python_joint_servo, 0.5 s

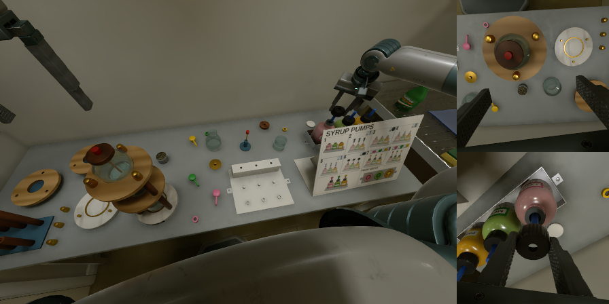R joints 98 81 -104 99 -103 79 -109, 538 -639 1006, 15 -19 -97, 78 63 0, 47. L joints 130 51 -99 118 -57 98 -113, 454 257 1281, 0 0 -100, 0 100 0, 128. Torso joints 775. Base. Head -15 55. Camera 124 -20 1489, 55 -15 -82, -26 -97 0
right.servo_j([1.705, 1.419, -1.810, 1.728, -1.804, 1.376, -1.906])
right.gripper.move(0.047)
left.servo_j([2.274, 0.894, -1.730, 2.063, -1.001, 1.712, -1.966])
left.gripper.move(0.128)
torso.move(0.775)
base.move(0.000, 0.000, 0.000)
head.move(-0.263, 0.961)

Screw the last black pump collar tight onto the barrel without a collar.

right.servo_j([1.657, 1.423, -1.825, 1.755, -1.829, 1.323, -1.869])
right.gripper.move(0.040)
base.move(0.000, 0.000, 0.001)
head.move(-0.264, 0.961)
